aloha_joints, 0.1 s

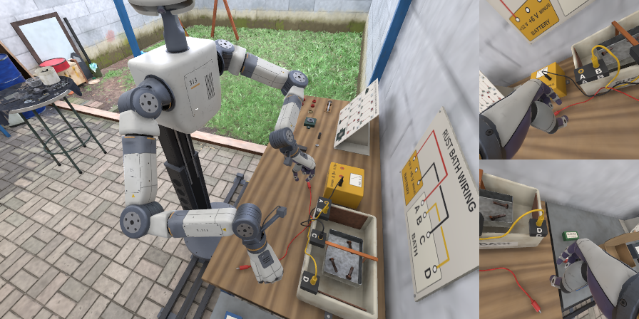R joints 23 39 -24 97 26 -83 53, 561 -331 165, -12 15 -98, 86 -48 -18, 15, tips 15 26 124, 15 67 125, 7 43 74, -10 41 66, -22 39 60. L joints 66 25 -95 102 30 -89 110, 531 64 170, 0 -6 -100, -90 -44 2, 15, tips 15 -26 124, 15 -68 125, 6 -44 74, -10 -41 66, -22 -40 59. Torso joints 907. Base. Camera 647 -582 891, -39 60 -69, 86 50 -5
[1.151, 0.431, -1.652, 1.779, 0.531, -1.560, 1.922, 0.15, 0.015, -0.026, 0.124, 0.015, -0.068, 0.125, 0.006, -0.044, 0.074, -0.010, -0.041, 0.066, -0.022, -0.040, 0.059, 0.403, 0.688, -0.412, 1.700, 0.455, -1.452, 0.930, 0.15, 0.015, 0.026, 0.124, 0.015, 0.067, 0.125, 0.007, 0.043, 0.074, -0.010, 0.041, 0.066, -0.022, 0.039, 0.060, 0.907, 0.000, 0.000, 0.000]

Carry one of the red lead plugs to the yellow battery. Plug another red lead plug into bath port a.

[1.159, 0.393, -1.678, 1.703, 0.582, -1.628, 1.847, 0.15, 0.015, -0.026, 0.124, 0.015, -0.068, 0.125, 0.006, -0.044, 0.075, -0.010, -0.041, 0.066, -0.021, -0.040, 0.059, 0.434, 0.652, -0.500, 1.699, 0.332, -1.591, 0.989, 0.15, 0.016, 0.026, 0.124, 0.015, 0.067, 0.125, 0.006, 0.043, 0.074, -0.010, 0.041, 0.066, -0.021, 0.039, 0.059, 0.907, 0.000, 0.000, 0.000]
